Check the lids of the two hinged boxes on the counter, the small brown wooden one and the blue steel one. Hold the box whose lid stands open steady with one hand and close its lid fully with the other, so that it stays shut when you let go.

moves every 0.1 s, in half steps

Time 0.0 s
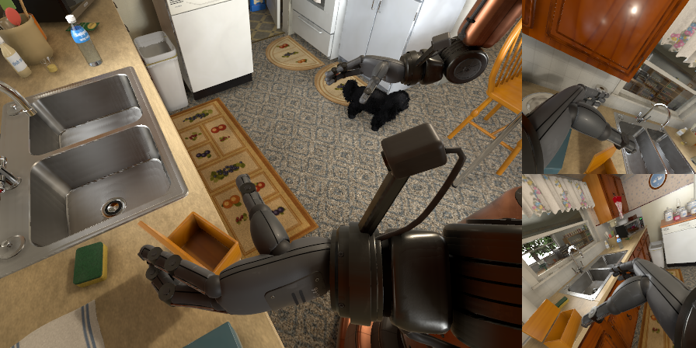C553 R539585372419529450447497585080t513490603i518589604m503590605r489590602e610503369 L483551281438522575575492565080t513510603i518411604m503411605r489410602e567487225

hold
R500502500 L500502500
R500512500e500512500 L500512500e500512500
R500524500e502524499 L500524500e502526499
R502534499e502534499 L500534500e503536498
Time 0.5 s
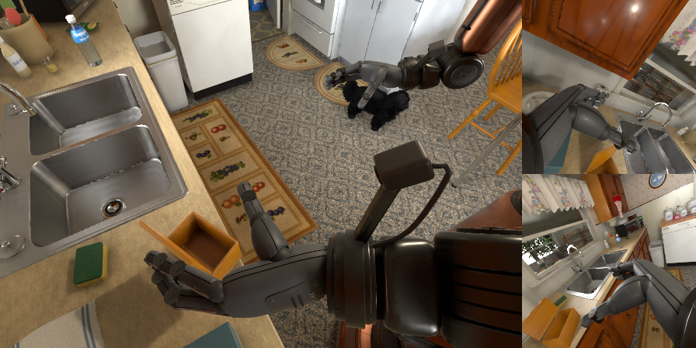C553 R539589373419529450447497585080t513490603i518589604m503590605r489590602e610506369 L483556281438522575575492565080t513510603i518411604m503411605r489410602e567490226

R502542499e498542501 L502542499e498540501
R499552498e493550507 L502552499e493544507
R500550500e495550506 L500550500e495544506
R500542500e500542500 L498544501e498542501
R500538500e502540499 L500538500e500540497
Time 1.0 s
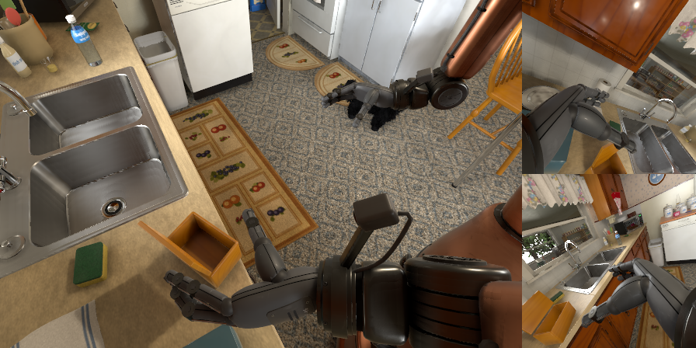C553 R539602372419529450447497585080t513490603i518589604m503590605r489590602e609519370 L483569281438522575575492565080t513510603i518411604m503411605r489410602e566502227

R502540499e500540500 L502538499e500540500
R500538500e502538499 L502538499e502540499
R500538500e502538499 L500538500e502540499
R500538500e500540500 L500540500e500540500
R502540499e500540500 L500540500e500540500
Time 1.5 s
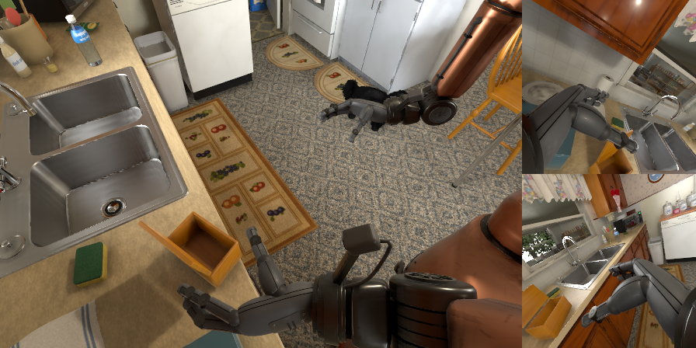C553 R539613372419529450447497585080t513490603i518589604m503590605r489590602e609530370 L483580281438522575575492565080t513510603i518411604m503411605r489410602e566513227

R500538500e500540500 L502538499e502540499
R500540500e500540500 L500538500e500540500
R500540500e500540500 L500540500e500540500
R500540500e500540500 L500540500e500540500
R500538500e502538499 L502538499e502540499
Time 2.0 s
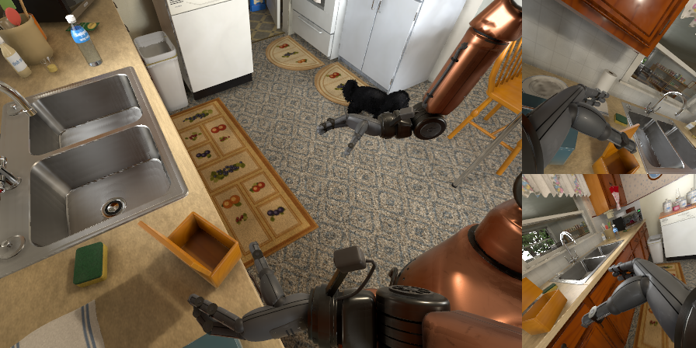C553 R539625372419529450447497585080t513490603i518589604m503590605r489590602e609541370 L483591281438522575575492565080t513510603i518411604m503411605r489410602e566524227

R502534499e502536496 L502534499e502540496
R502526499e507530490 L500526500e509538491
R500514500e506518491 L500516500e506524495
hold
R500500500
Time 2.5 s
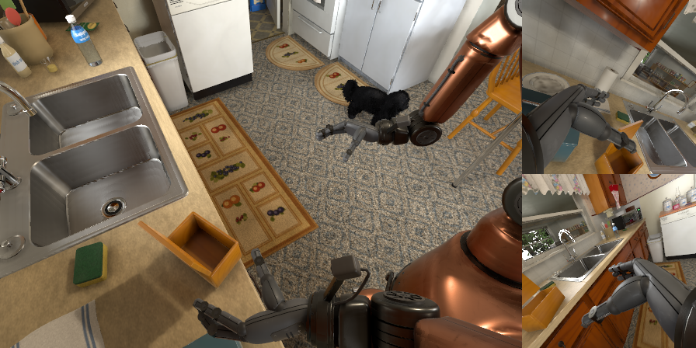C553 R539629372419529450447497585080t513490603i518589604m503590605r489590602e611547369 L483596281438522575575492565080t513510603i518411604m503411605r489410602e567531225

hold
hold
hold
R481506494502494499500t500501500i500499500m500499500r500499500 L497502500497500500500t500497501i500502501m500501500r500502500
R459510490503490498500i500499500m500499500r500498500 L494506502494502499500t500488503i500506502m500504501r500505500
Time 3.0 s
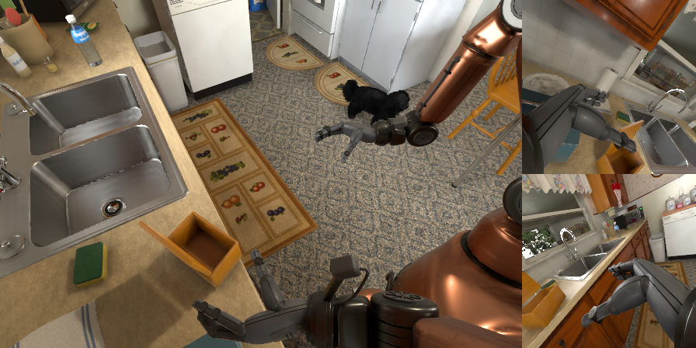C553 R536630372420530448444497583080t513490603i518588604m503589605r489589602e609548369 L483596281438523575576493565080t513509604i518412605m503411605r489411602e567531226

R441512491504486495500t500511503i500494502m500496501r500498500 L489510505492502499500t500494502i500503501m500502500
R429514490505482494500t500503501i500497501m500496500r500497500 L486512505489504498500t500480503i500512503m500508501r500506500
R413516489505476494500r500497500 L486514505486504498500t500499499i500502500m500504500
R400518488507474493500t500500499i500497500m500496500r500496500 L485516506484504499500i500506499m500504499r500505500
R394518490507474493500t500510501i500498500m500499500 L483516507484504499500t500506498m500503499r500505500
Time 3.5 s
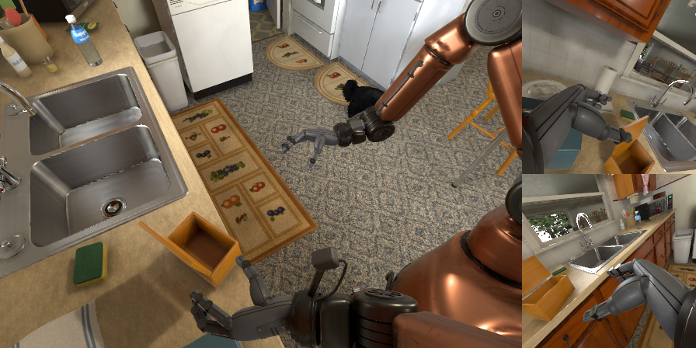C553 R513635368435538434428497569074t513495605i518581607m503584606r490585602e598554372 L479600283441533574578500563067t513499605i518422607m503418605r490419602e564532229

R395516492508474494500t500503500i500502499m500496500r500496500 L484516505485504496500t500501499i500504498m500504499r500505500
R395516492510474493500i500503499 L484514505485504496500t500497500i500500499m500505500r500505500
R394516493509474491500t500500499i500504498m500496500r500496500 L485516506483506497500t500490500i500504500m500511500r500505500
R393516491507474493500m500497500 L483516507484506499500t500496500i500505500m500505500r500505500
R394516490508474494500t500502500i500498498m500497500r500497500 L482516506486504498500t500492500m500505500r500505500
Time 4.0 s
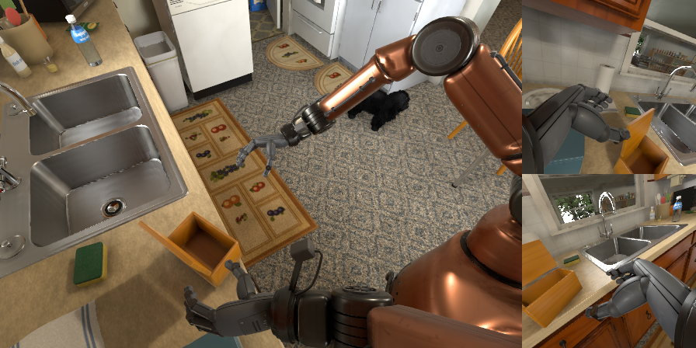C553 R484640366457546423412498548066t513500604i517579607m503580605r490580602e580567372 L474605284445545570581507559054t513494605i518428605m503427605r490427602e561533233

R395518487508474494500t500510501i500501500m500497500 L483516507485504496500t500497500i500505500m500505500r500505500
R397518483507474493500t500501500i500504498m500499500 L485516506483504497500i500505500r500505500
R408520478507478493500i500501499 L485514506486504498500t500497500m500505500r500504500
R417520471506480495500i500501499 L487512507489504498500
R437520464505486496500t500505500i500499500m500498500 L490512507490502500500t500495500i500503500
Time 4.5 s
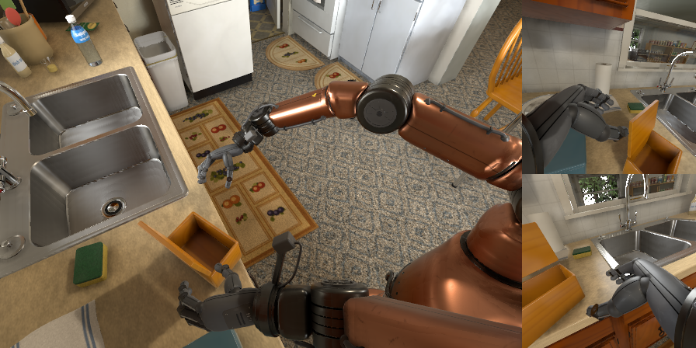C553 R459646359479554418404502526063t512502605i517578607m503578605r490578602e557590362 L470610286449555566583512554043t513489605i518433605m504433605r490433602e558535237

R455522458503492498500t501523499i500496501m500493500 L489510508490502500500t501484497i500510499m500505499
R473518463t500498500i501502498m500500499 L490510507t500498500i500502500m500501500
R487516468i501506498m500502500 L490510507t500503500i500497500m500499500
R495508479i500504498
Ri500500498
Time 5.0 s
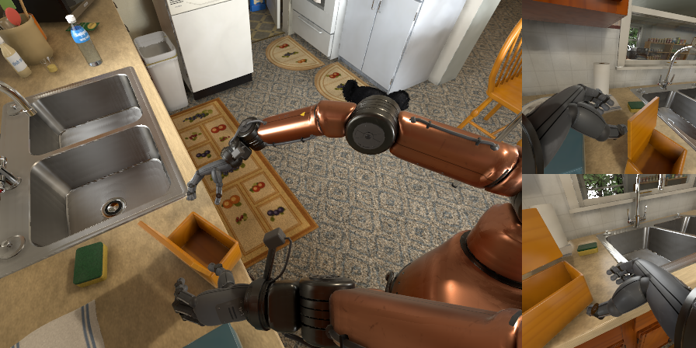C553 R454651351481555418403503524064t512502605i518580606m503577605r490578602e552598356 L467612288449558564583514553040t513487605i518434605m504434605r490433602e556537241

Li500499500
Ri500499500
R500500500 L500500500
hold
R499502496 L498502504
R497506485501498502500 L490510510
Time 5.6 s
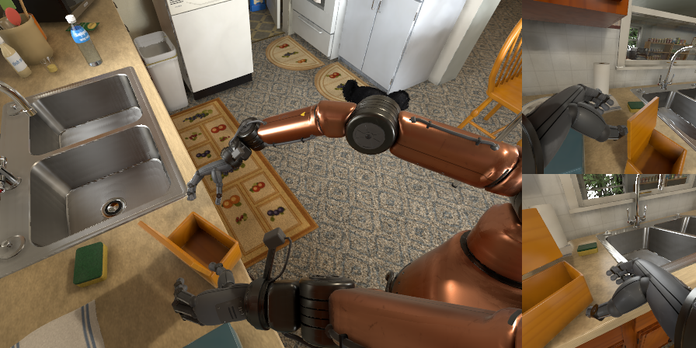C553 R454651350481555418403502524064t512501605i518578606m503578605r490578602e552598356 L467613288449558564583514553042t513488605i518433605m504433605r490433602e555537241

R495512472500496503500 L480518517
R492516461498494501500 L473524524
R493520456500494500500t500501500i500501500 L471528528
R496520456 L469530529
R498518460t500504500i500497500m500495500r500495500 L473528527
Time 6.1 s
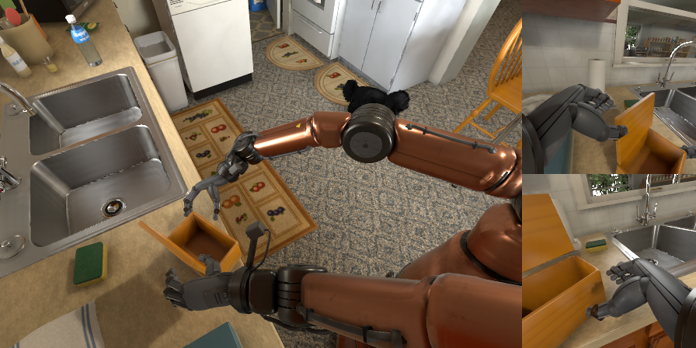C553 R452656340484554418402501520064t512501605i518579606m503578605r490578602e549600352 L460619295449558564583514553042t513488605i518433605m504433605r490433602e548543250

R498514467t500504500 L478522521
R501510477500498500500t500504500m500495500r500495500 L485514513
R502506489t500504500i500497500m500495500r500495500
Rt500504500i500497500m500495500r500495500
Rt500504500i500497500m500495500r500495500
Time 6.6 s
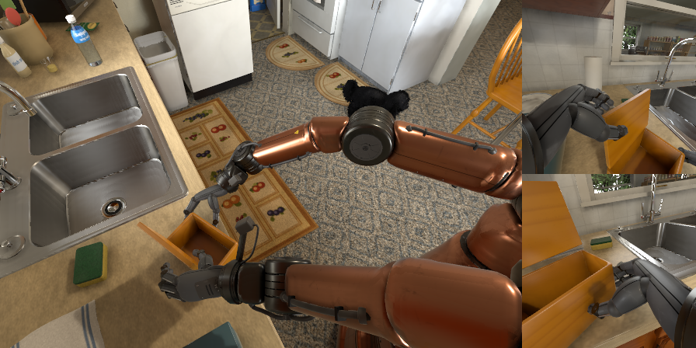C553 R452658335484554417402501520054t512506605i518574606m503571606r490571602e549600350 L457623298449558564583514553042t513488605i518433605m504433605r490433602e545546253

Rt500504500i500502500m500500499r500495500
Rt501504500m500501500r500495500
Rt501504500r500495500
Rt501505500r500495500
Ri500502500r500499500
Rt500505500r500501500
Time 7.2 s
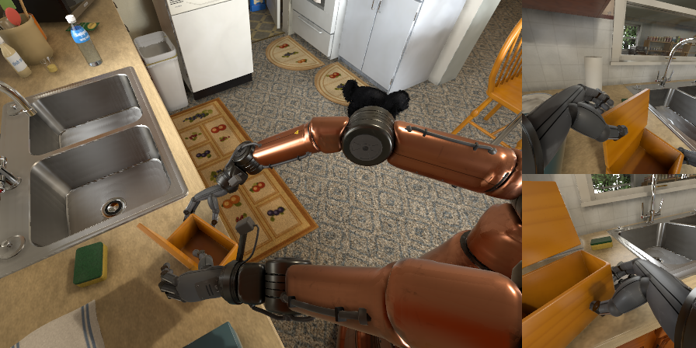C553 R452658335484554417402501520050t512511605i518577606m503571606r490564602e549600350 L457623298449558564583514553042t513488605i518433605m504433605r490433602e545546253

Rr500501500
Rt500504500i500502500
Rt500504500 Lt500499500i500501500m500501500r500502500
Rt501504500 L506498505495500504500t500494499i500503500
Ri500502500 L514498512490500507500t500497500i500502500m500502500r500502500
Rt501504500 L522502521484500512500t500490499i500505500m500503500r500503500
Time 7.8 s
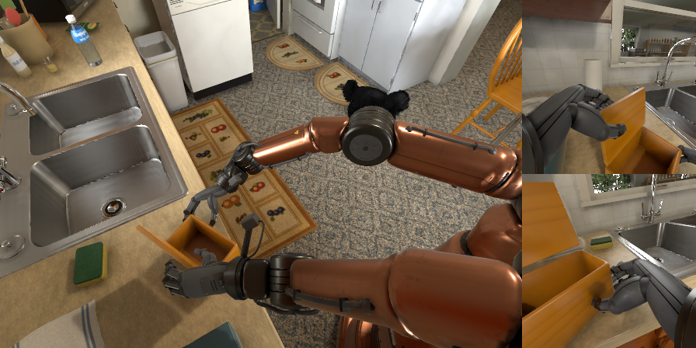C553 R452658335484554417402501520047t512516605i518580606m503571606r490565602e549600350 L458623300447559561583520553036t513484604i518435605m504435605r490435602e546546255

L527504527480502517500t500499500i500502500m500502500
Rt500504500i500501500 L529510531478502518500t500498500i500504500m500504500r500504500
Rt500504500i500501500 L532516534477502519500t500492499i500506499r500504500
L529520533475504520500t500500501i500502500m500502500r500502500
Rt500504500i500501500 L525526531475504520500t501491498i500505499m500502499r500502500
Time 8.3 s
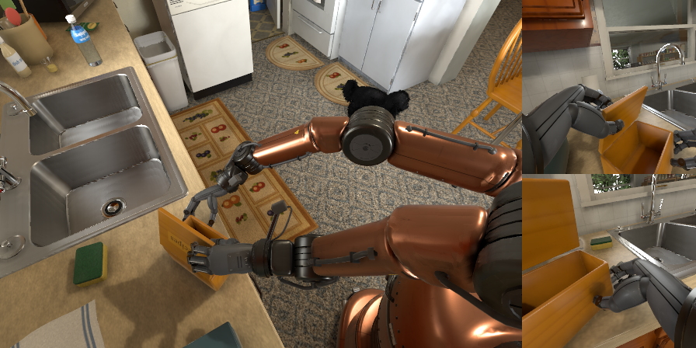C553 R452658335484554417402501520044t512520605i518582606m503571606r490565602e549600350 L466627308438560550578546543025t513478604i518441605m504439605r490439602e550550268

Rt500504500 L523530528475504520500t500504501i500499501m500501501
Rt500504500i500501500 L520532525475506520500
Rt500504500 L518534522475506520500m500501501
Rt500504500i500501500 L513534518477504519500
L511532515480504517500
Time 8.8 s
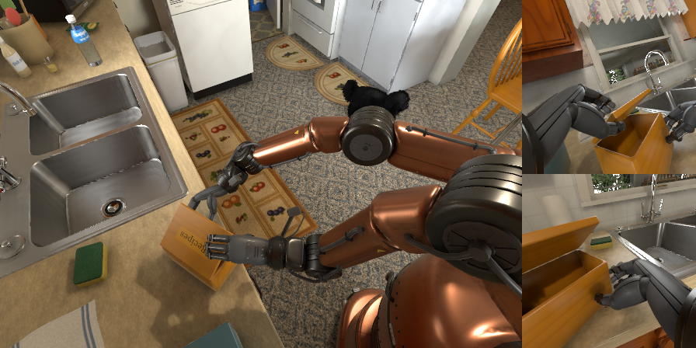C553 R452658335484554417402501520040t512525605i518583606m503571606r490565602e549600350 L471636314428558539569568526028t513481605i518440606m504440606r490440602e551560283

Rt501504500 L507528510483504515500
Rt501504500i500501500 L504522505487504509500e505530528
Rt501505500 L505516504490502507500t500502500i500498500m500498500r500498500e505522521
Rt500505500 L510508510497502502500e505510511
Rt500505500i500501500 L513502518504502495500m500498500r500497500
